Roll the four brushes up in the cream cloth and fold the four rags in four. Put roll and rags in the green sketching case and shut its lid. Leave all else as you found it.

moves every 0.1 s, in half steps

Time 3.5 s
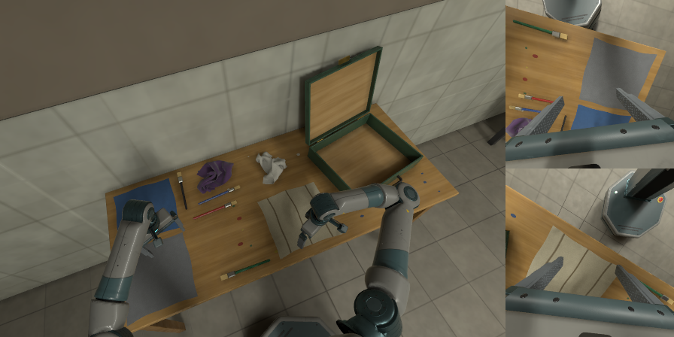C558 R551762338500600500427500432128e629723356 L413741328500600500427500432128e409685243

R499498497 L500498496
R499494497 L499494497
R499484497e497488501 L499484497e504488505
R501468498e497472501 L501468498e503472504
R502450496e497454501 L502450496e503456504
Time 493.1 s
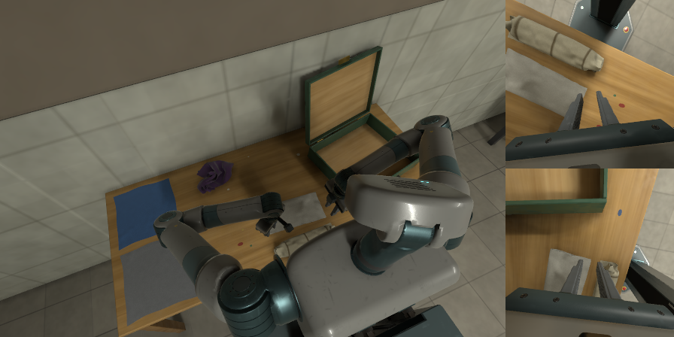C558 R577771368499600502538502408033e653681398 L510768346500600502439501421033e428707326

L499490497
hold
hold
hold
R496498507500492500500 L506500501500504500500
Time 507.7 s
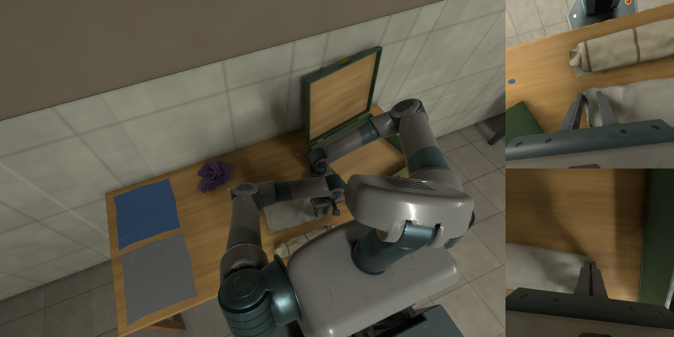C558 R564787394504599487596500527003e631671408 L570788371500600500404500473033e489710353

L513502501
L512502500
L509502500499500502500
hold
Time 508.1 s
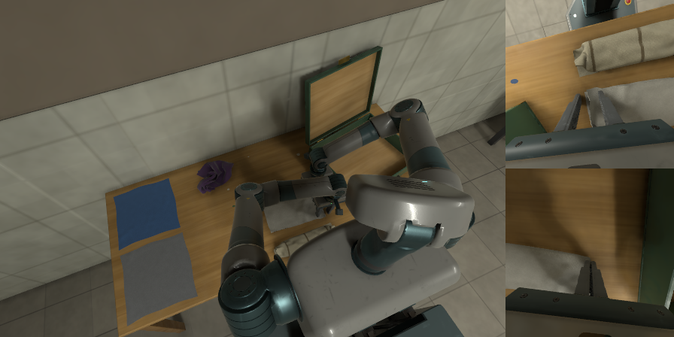C558 R564787394504599487596500527003e631671408 L572788372498600500404498473042e492709353

L501502498499500502500
hold
hold
hold
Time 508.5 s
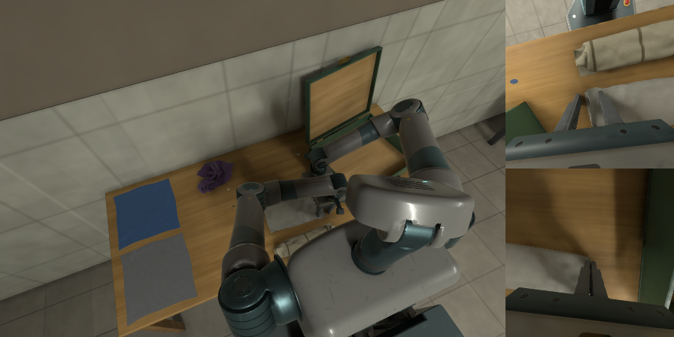C558 R564787394504599487596500527003e631671408 L573788372497600499404497473042e493709353

L497502496500500500494
L495502497
L493502496500500500494
L491502495
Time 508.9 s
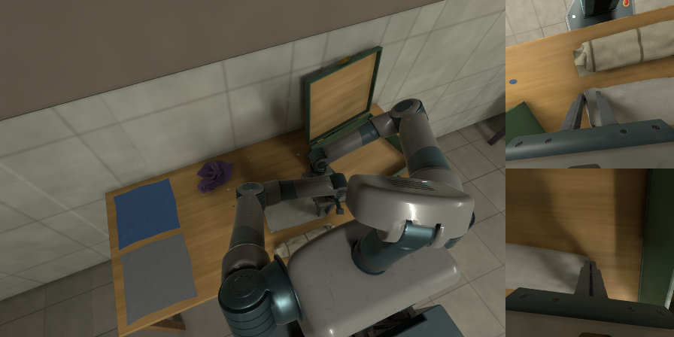C558 R564787394504599487596500527003e631671408 L572788372497600499404496473030e493709353

L491502495502500501495
L489502496
L489502496502500501495
L487502495499500502500
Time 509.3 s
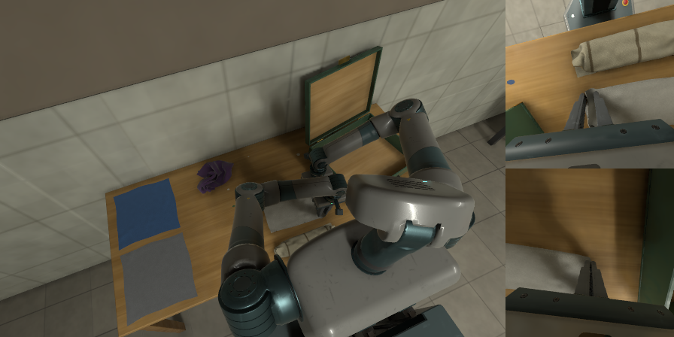C558 R564787394504599487596500527003e631671408 L571788371496600499404496473020e492709353

L487502495499500502495
L487502495
L489502496499500502495
L489502496
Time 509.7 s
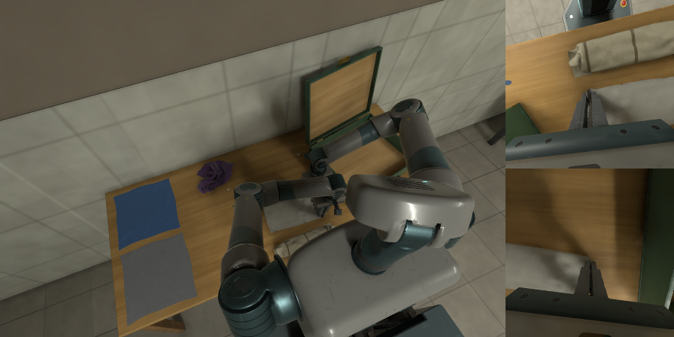C558 R564787394504599487596500527003e631671408 L569788371495600498404495473010e491709353

L489502496501500503497
L489502496
L491502495502500501497
hold
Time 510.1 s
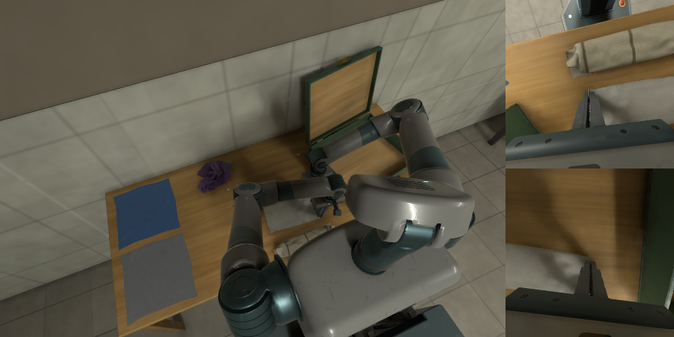C558 R564787394504599487596500527003e631671408 L568788371495600499404494473003e490709353

hold
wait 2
R496496498 L496496498501500498504
R496492498504500502500 L496490498504500497500
R492484498506500501500 L495480497507500495500
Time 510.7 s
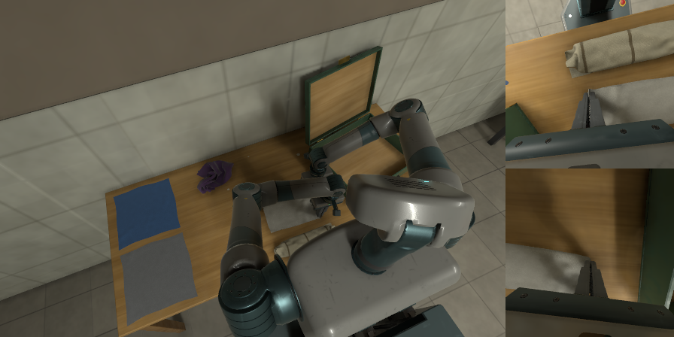C558 R564787394504599488596500527003e631671408 L568788371495600500404495473004e489709353

R490478497508500502500 L493470496511500492500
R484470496505500498500 L488462493514500492500e462486507
R479462493501500494500 L482456492513500493500
R471454491499500490500 L474454490511500492500
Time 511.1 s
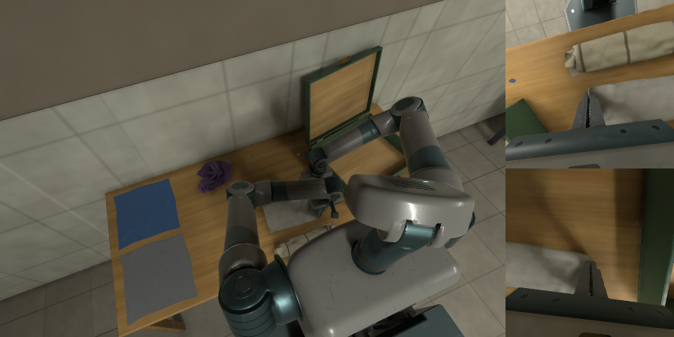C558 R562783394504600491596499527003e630669409 L566782370499600507404501473004e483708354

R463450489499500490500 L465452490508500490500
R456450485501498487500 L457454488506500489500
R450450484501498485500 L451454485505500487500
R443450483502498483500 L447456485504500484500
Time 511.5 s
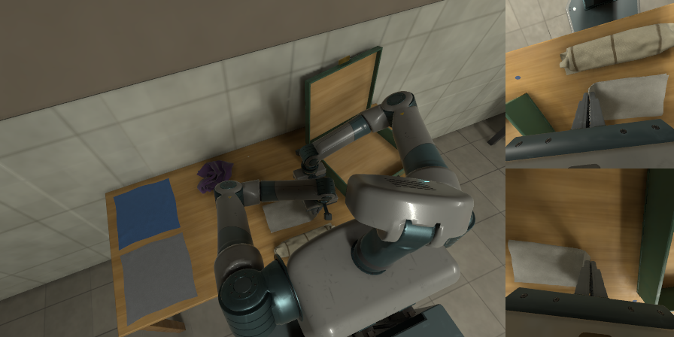C558 R556775392510599491596492528003e620665412 L560775368505599511404508474004e472706353

R443450483505500482500 L447456485504500484500
R449456486504500484500 L453462486503500486500
R459464487504500489500 L464470487502500488500e435486485
R475478491502500492500 L478482490e457488490
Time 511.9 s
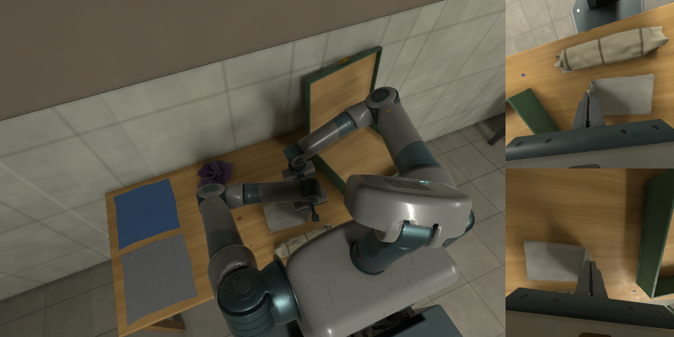C558 R547768390519598493595483527003e606662413 L552769366514598513405517474004e459704350

R487488495 L489490494e478492495
hold
hold
hold
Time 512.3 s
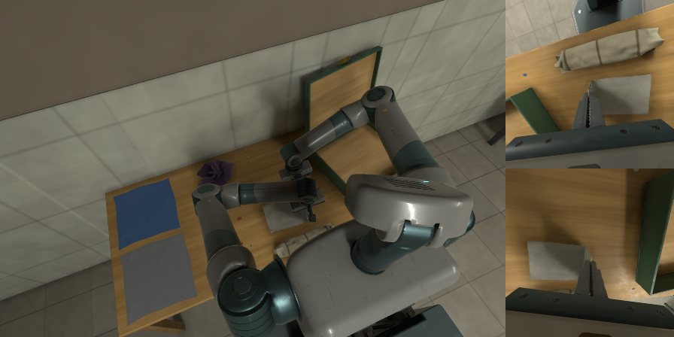C558 R545767389521598493594482527003e604661413 L551768366515598513405518474004e457703349

hold
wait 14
R488496493500498496500 L487498495503500495500
R472496489503498490500 L474496493504502489500
R451494485505498482500 L455496487505502482500
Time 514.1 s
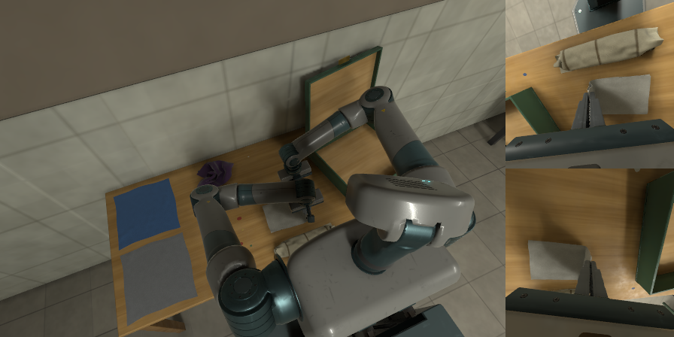C558 R544766389523597494594480528003e600661413 L550768366517598514406520474004e454704348

R437494481506500476500e380504486 L442494482506502476500
R429492479508498473500e366502479 L436494479507502474500
R429494479508498473500e362508470 L434494480508500473500
R431502480508498473500e362516461 L437502481508500473500
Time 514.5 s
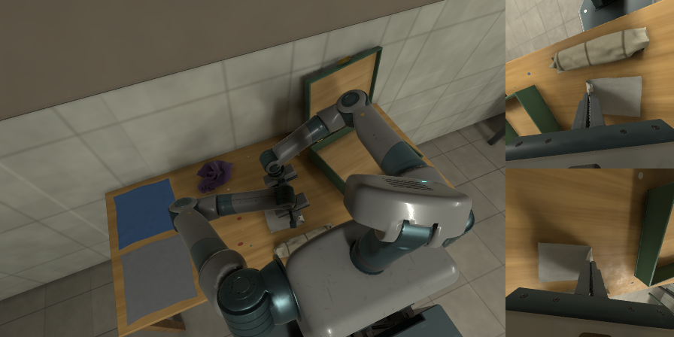C558 R533766386536593497590466528003e580662410 L540767363530594517409534476004e436705336

R435512481508498473500 L440512481506502472500
R435522481508498473500 L442522482506502472500
R437528481508498473500 L441526483509502471500
R439532482507498474500 L443530483508500473500
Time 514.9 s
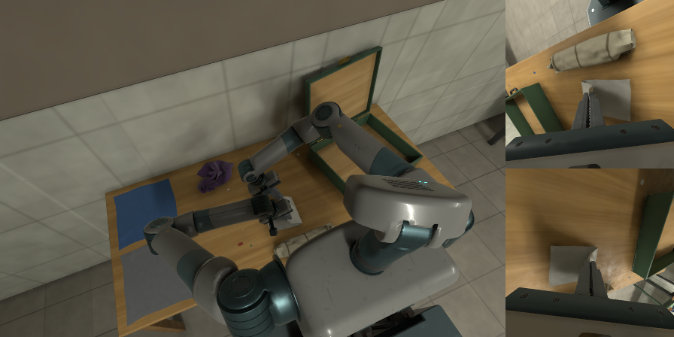C558 R522769383551586501583450526003e558667401 L530770360545587521415549479004e420706318

R445534484506498476500 L447530485507500474500e431488405
R453534486507498479500 L455532487507500479500e447486423
R461538488507498483500 L461534488506500481500
R465540490506498485500 L467536489504500484500
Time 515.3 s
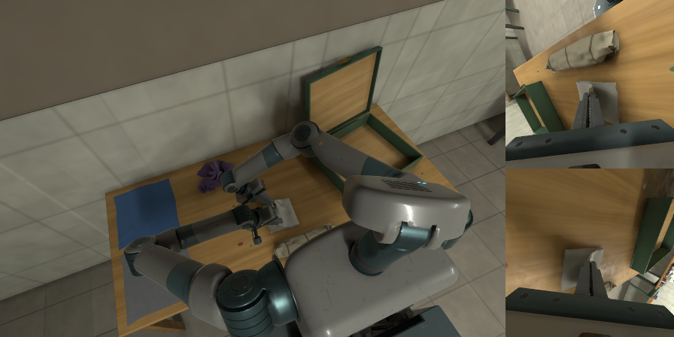C558 R513775381562578504575439525003e543676389 L521775358556579524423561481004e410704304

R468540492505498487500 L471534491503500486500
R473538492503498490500e458566436 L475534491504500489500
R479536493503498495500 L479534493
R488530493 L485530494
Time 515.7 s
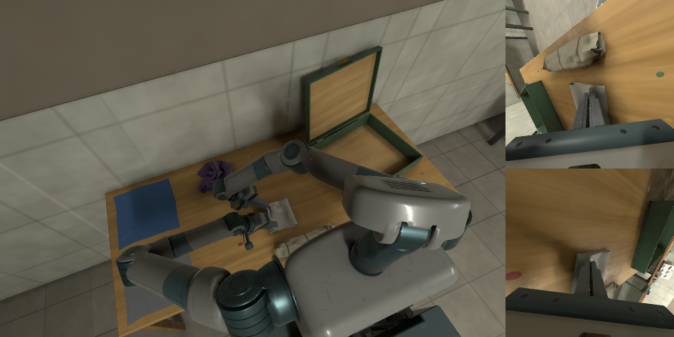C558 R508782379567574506571434525003e535686379 L516781356562574526428567482004e407704297

R491524495 L491524495
L497514496
hold
hold
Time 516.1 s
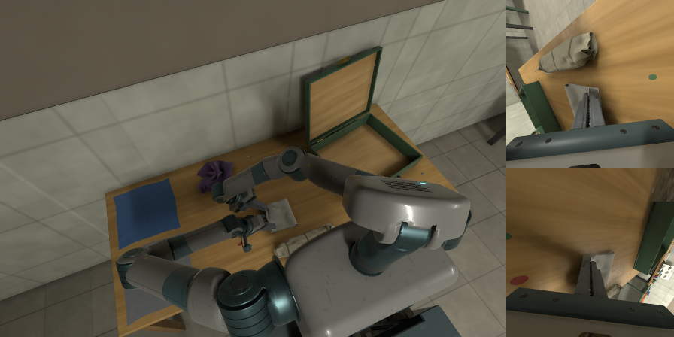C558 R507785379567574507570433525003e534689376 L515784356562574526428567483004e407704296

hold
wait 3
R507498499 L505498498
L507498499
hold
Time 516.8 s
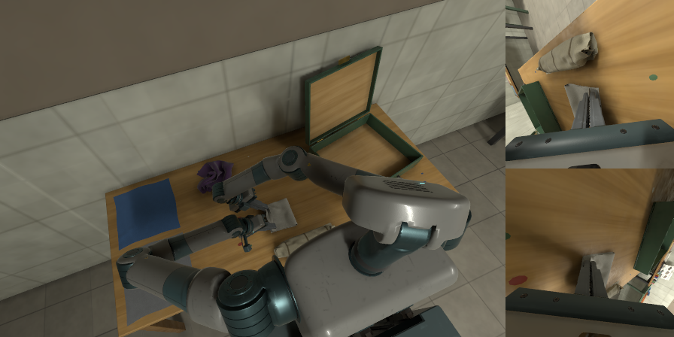C558 R507785379567574507570433525003e534689376 L515785356562574526428567483004e407704296

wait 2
R503498499
hold
R503498499500500500510 L503498499500502500490
R503498499500500500504
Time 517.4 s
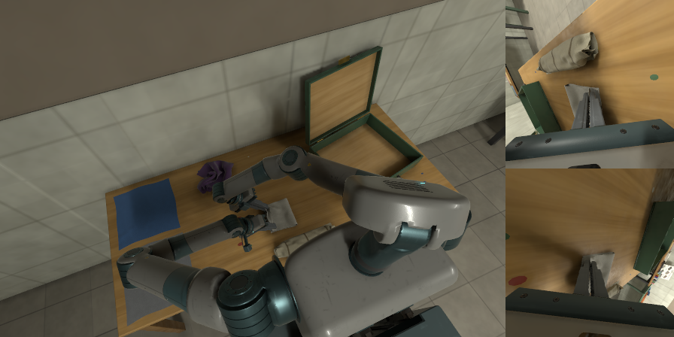C558 R507785379567574507570433525013e534689376 L515785356562574526428567483003e407704296

R503498499500500500504 L503498499500500500510
L503498499500500500506
hold
hold
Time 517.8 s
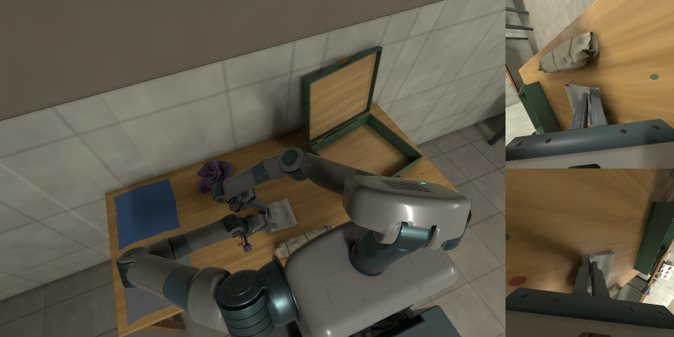C558 R507785379567574507570433525009e534689376 L515784356562574525428567483009e407704297

hold
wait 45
R504498497500500500505 L503500499500500500505
hold
hold
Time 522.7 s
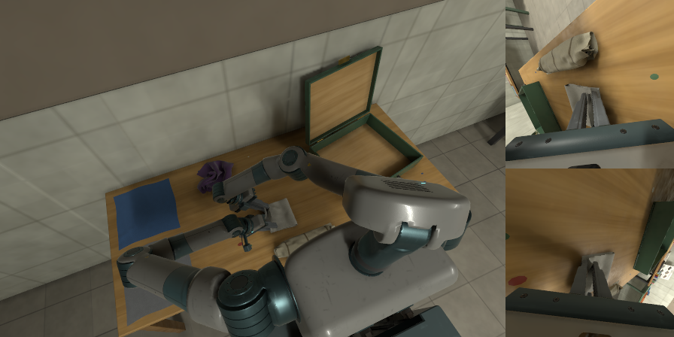C558 R507785379567574507570433525014e534689376 L515785356563574525428567483014e407704297

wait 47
R503498499500500500504 L501498498500500500503
R500498500 L499498497
R493498496 L493498496
R485498494 L485498494
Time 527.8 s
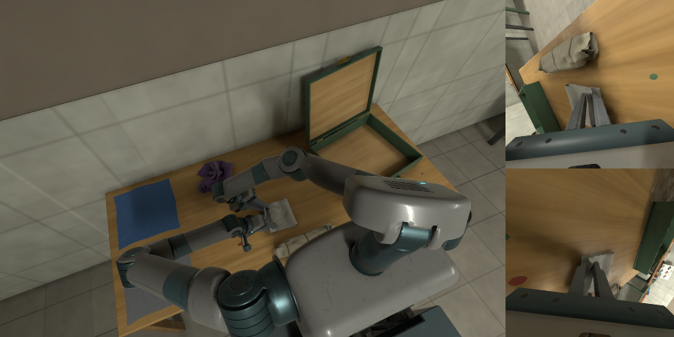C558 R507785379568573507570433524017e534689375 L515785356563574525428567483016e407704296

R477496492 L477496492
R473494492500500504500 L474492490500500504500
R473488492498500512503 L473486487498500512503
R471478495496502523500 L474476486494500524500
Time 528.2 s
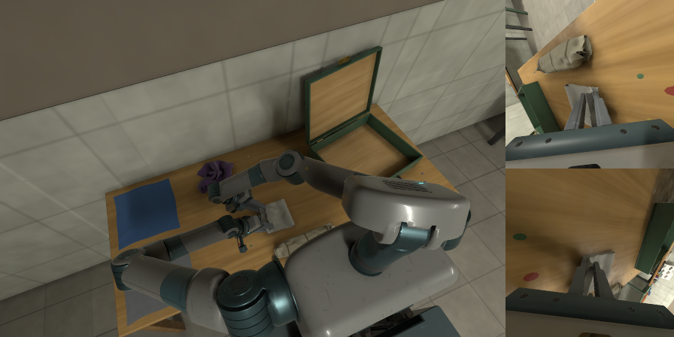C558 R502784378566575506572435525021e531689373 L510784355561575525426565483020e404701294

R474466497493502533500 L478468486492498532503
R477460501490502538500 L480460487489498537500
R480456503489502542506e567442582 L484458487489498542504e513480560
R485454503489504542500 L489454487489498542500e522478576
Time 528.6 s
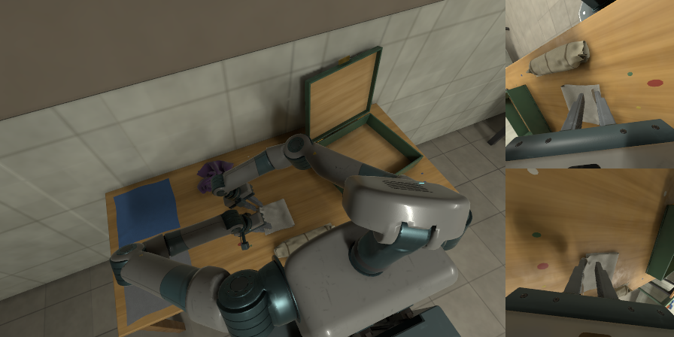C558 R498779378550586502583451527026e540681385 L507778352545587521416549479027e405699299

R488452505489504542505 L493454487488498543504
R490450506488504543500 L496452486488498543500
R490452506490502540500 L496456486490498540503
R493458505491502534500 L498460487491498536500
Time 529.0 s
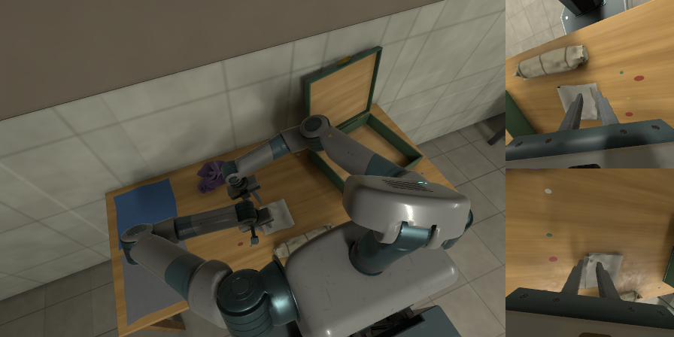C558 R496771379528596496592474528031e554673397 L505771350524596515407527475034e410696313

R495468502493502526500 L497470489493498526500
L499482493496500516500
R501492498496500507503
hold
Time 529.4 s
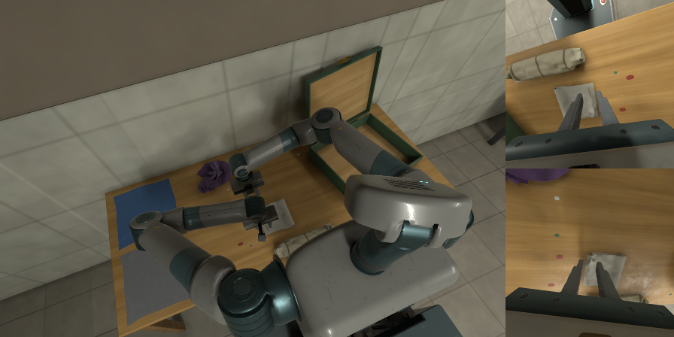C558 R495767380517598493595485528035e561671401 L505767349512598513405515474034e415695321

hold
hold
hold
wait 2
R504498500 B500501500
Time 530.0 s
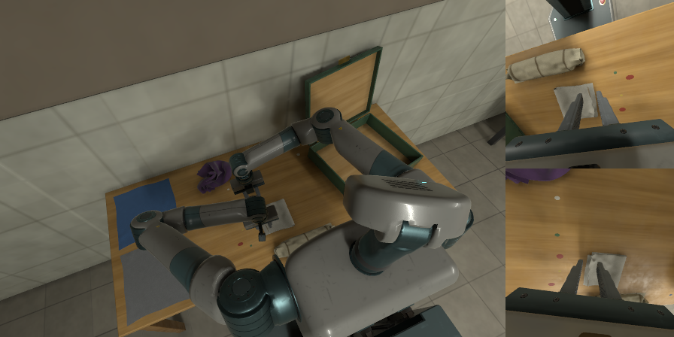C558 R495767380517598492595486528034e561671402 L505767349512598512405515474034e415695322

R507498499 B500502500
R509498500 L501498498 B501503500
R513498501 B501505500
R515498501 B501506500
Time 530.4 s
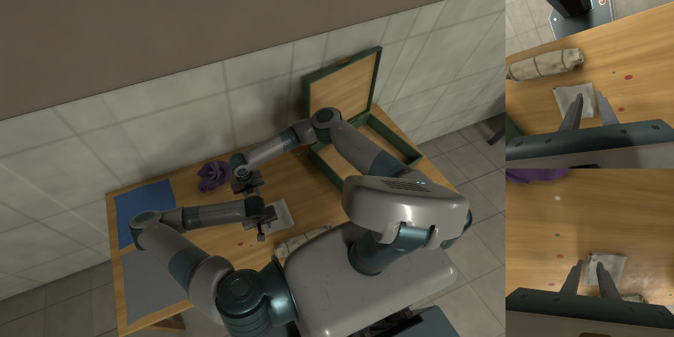C558 R495767380517598492595486528034e561671402 L504767349512598512405515474034e414695321

R519498503 B501507500
R521498503 B501508500
R525498505 B501509500
R526498503 B501509500
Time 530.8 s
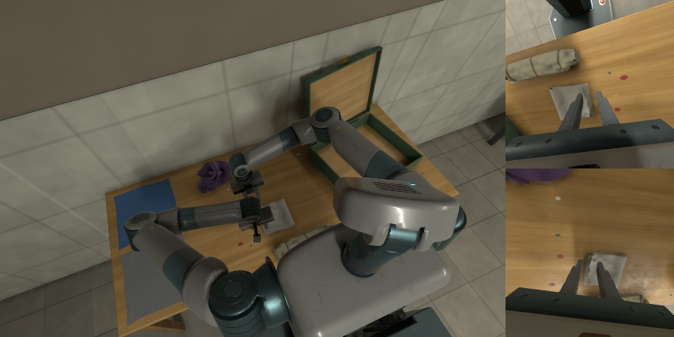C558 R494767379517598492595486528034e560671402 L500767348512598512405515474034e410695321

R529498505 B502510501
R534498505e524492511 B502511501
R534498505 B502513500
R536498506 B502513500
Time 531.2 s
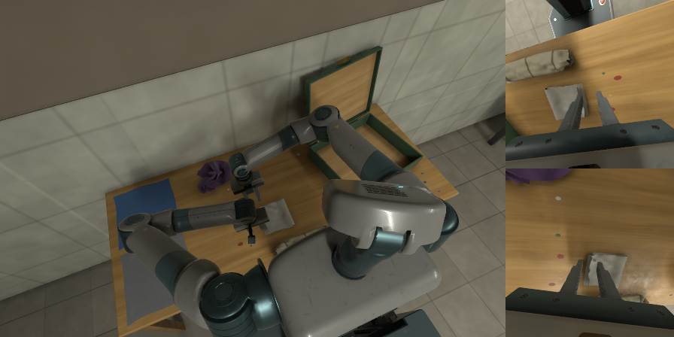C558 R494767379517598492595486528034e560670403 L495767347512598512405515474034e405695319

R538498505 B502514500
R540498506 B502515500
R542498507 B502515500
R542498507 B503515500
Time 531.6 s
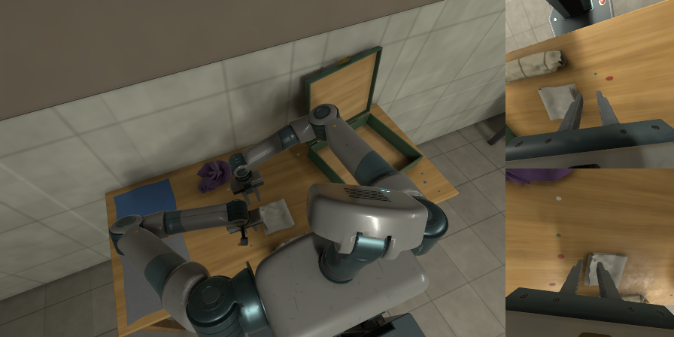C558 R494767379517598492595486528034e559669404 L489767346512598512405515474034e399695318

R545498506 B503516500
R545500509 B502516500
R546500507 B502516500
R546498507 B503517500
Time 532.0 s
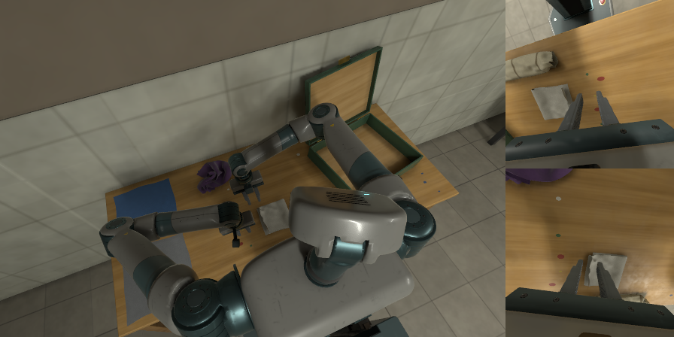C558 R494767380517598492595486528034e559669404 L482767344512598512405515474034e392695317

R546498507 B503517500
R545498509 B502517501
R546498507e535490508 B502517501
R546498507 B503517500
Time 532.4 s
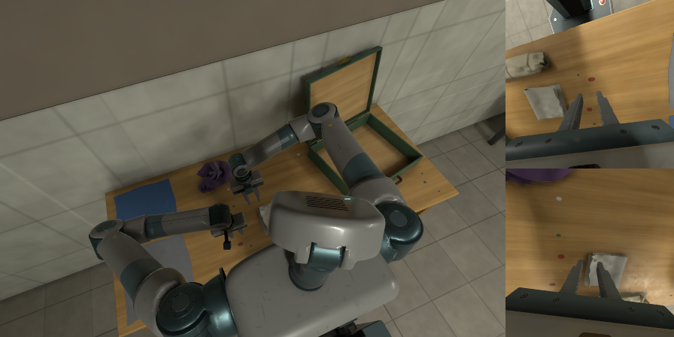C558 R494767379517598492595486528034e558668404 L475767343512598512405515474034e385695315

R546498507 B503516500
R545498509 B503516500
R545498509 B502516500
R544498508 B502515500
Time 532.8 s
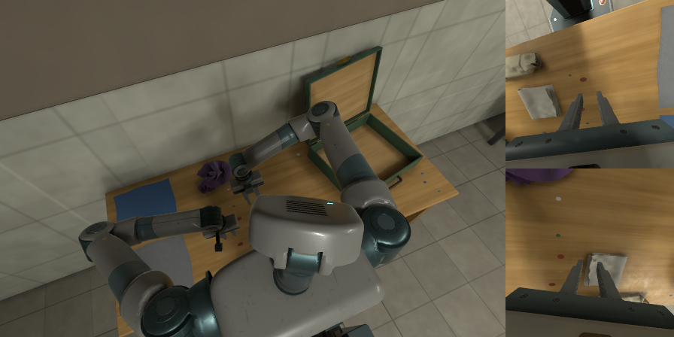C558 R494767380517598492595486528034e558666404 L468767341512598512405515474034e378695313

R542498507 B502515500
R540498506 B502514500
R537500507 B502513500
R536498506 B502513501
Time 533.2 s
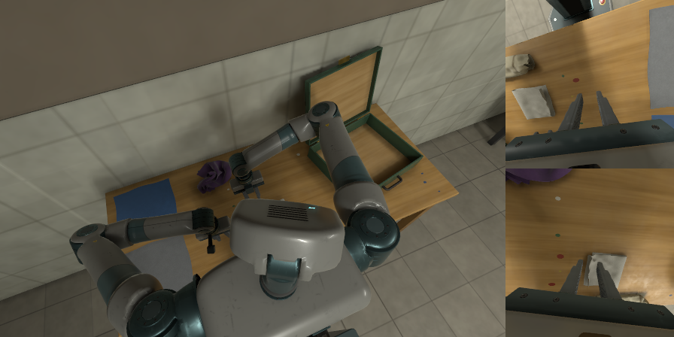C558 R494767380517598492595486528034e558666403 L462767340512598513405515474034e372695312

R536498506 B502512500
R532498504 B502511500
R530498503 B502510500
R528500504 B501509500
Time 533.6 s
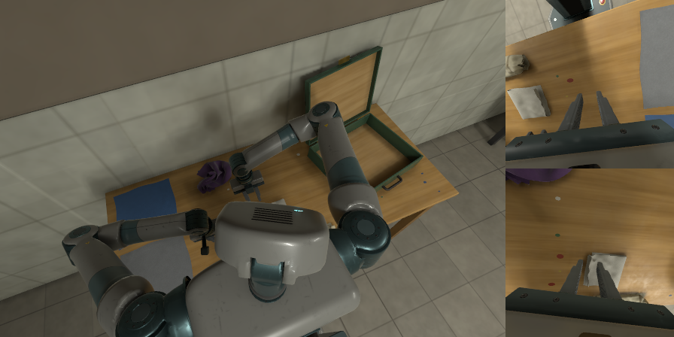C558 R495767380517598492595486528034e558665402 L457767339512598513405515474034e367695311

R523498504 B501508500
R521498503 B501508500
R520498502 B501506500
R515500501 B501505500
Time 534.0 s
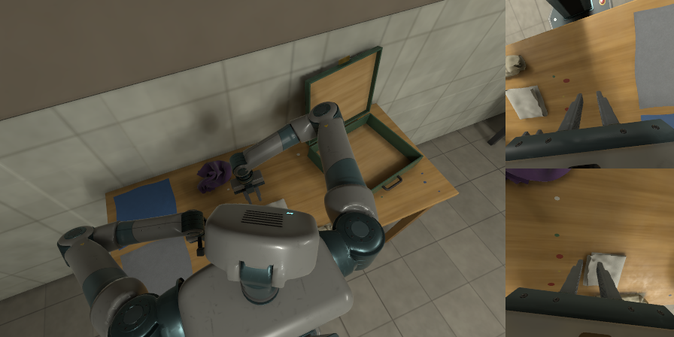C558 R495767380517598492595486528034e559665402 L453767338512598513405515474034e364695310

R513498501 B501504500
hold
R505498498 B500501500
hold
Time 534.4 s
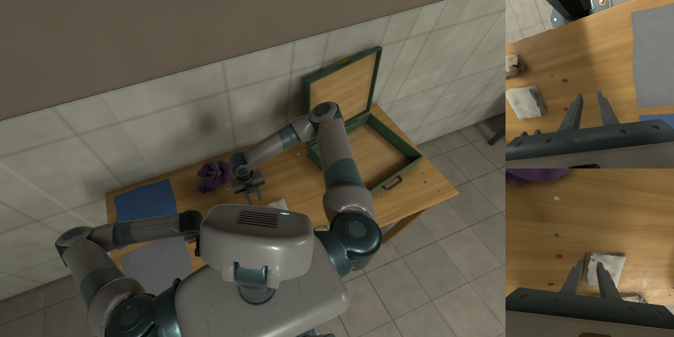C558 R495767380517598492595486528034e559665401 L452767338512598512405515474034e362695310

hold
hold
R499498502502508501500 L497498505
R499498506502518501500 L493498512499500502500
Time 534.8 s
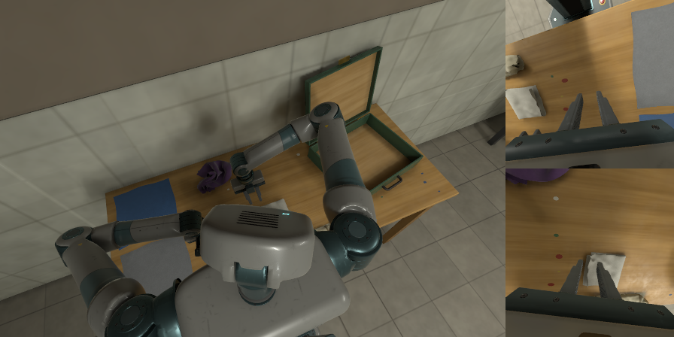C558 R495767380517598492595486526034e559665401 L452767338512598512405515474034e362695310

R498496512504530502500 L487496520499498502500
R496496516504538500500 L484496525496498503500
R496496516504544500500 L482494529496498503500
R495496518506546501500 L482496533496498503500
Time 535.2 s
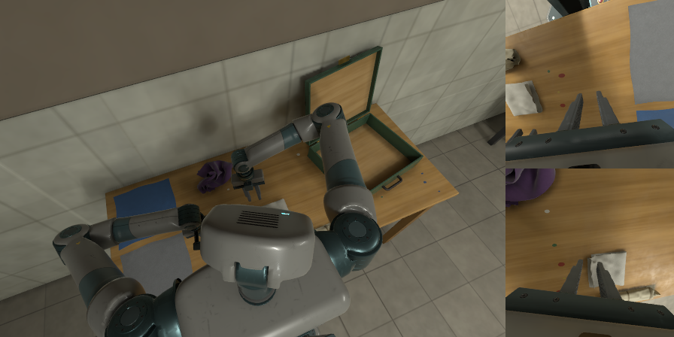C558 R495767383515598491599486505034e561666401 L449767343510599511405513473034e362692311

R495496518506546501500 L482496533498498504500
R496494520506546501500 L480496532498498504500
R497494519506544501500 L480494532498498504500
R497494519506544501500 L480494532496498503500
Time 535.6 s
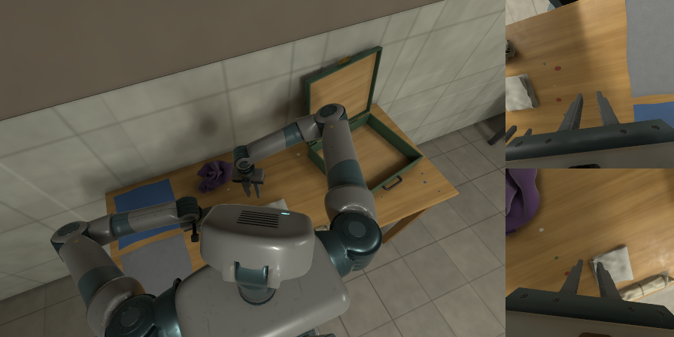C558 R494766386512599491597486479034e563666401 L446766349509599509405511471034e362690312

R494496519505546503500e507498499 L481496531496498503500
R494496519505546503500e507498499 L481496531496498503500
R494496519506546501500 L480496532498498504500
R496494520506546501500 L480494532498498504500
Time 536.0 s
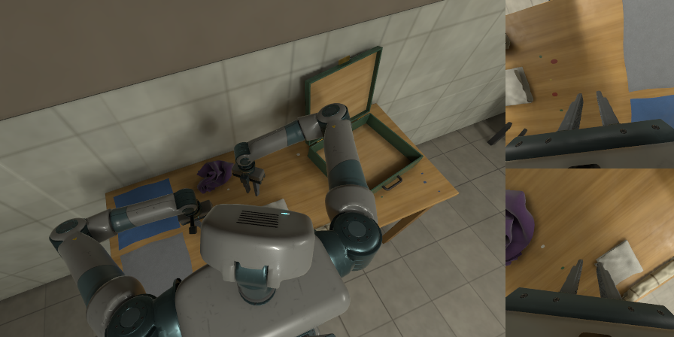C558 R493766390508599491588488454034e565666401 L443766354507599507405509470034e362688314

R496496520506546501500 L480494532498498504500e504484514
R497496519506546501500 L481496531496498503500e505480516
R495496518504544502500 L480496532496498503500e504484514
R494496519504544502500 L480496532498498504500e504486514
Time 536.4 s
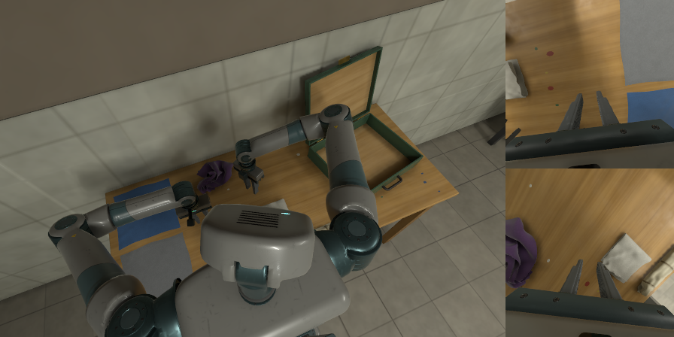C558 R492765393506600492573491432034e567666400 L439765360505600505405507469034e362685316

R494496519506546501500 L481494531498498504500
R496496520506546501500 L481494531498498504500
R497494519506546501500 L481494531496498503500
R496494520506546501500 L480496532496498503500
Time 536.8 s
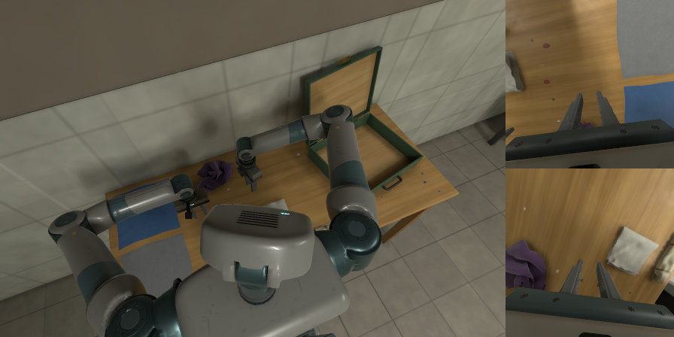C558 R491765397503600494552493415034e568667400 L436765365504600504406505468034e363683318

R496494520506546501500 L480496532498498504500
R496496520506546501500 L480496532498498504503
R496496520506544501500 L480496532498498504500
R496496520505544503500e500498500 L480494532496498503500
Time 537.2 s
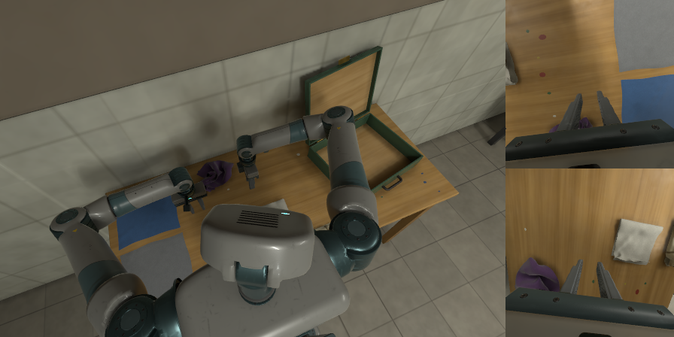C558 R490765401501600497529497404034e569668400 L432764371502600502406502466037e364682320

R496494520505546503500e500498500 L481494531496498503500
R495494522506546501500 L482494533498498504500
R492496523504546500500 L483496536
R488498526503546499500 L485498540499498502500
